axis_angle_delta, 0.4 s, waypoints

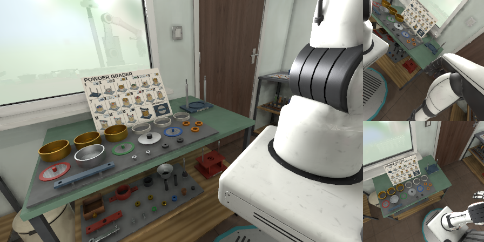R -21 -332 283, 0 0 -100, 100 0 0, 136, tips 21 -16 175, 30 148 177, 6 149 178, -18 150 173, -40 147 146. Base. Camera 56 403 392, 63 -64 -43, -73 -68 -6

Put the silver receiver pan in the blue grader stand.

position: 0.0 0.0 -9.5; thumb: 0.0 0.0 0.0
base: 0.0 0.0 0.0
